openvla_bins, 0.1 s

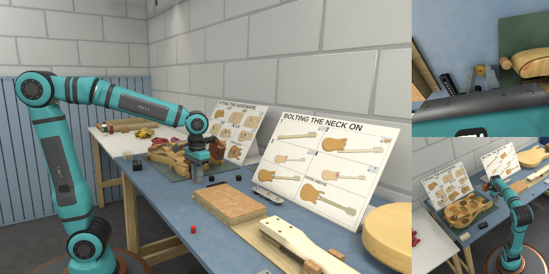R -33 164 1060, 0 98 22, -58 -18 80, 23. Camera 405, 0 -98 -22

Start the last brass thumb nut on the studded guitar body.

128 119 126 128 124 127 0
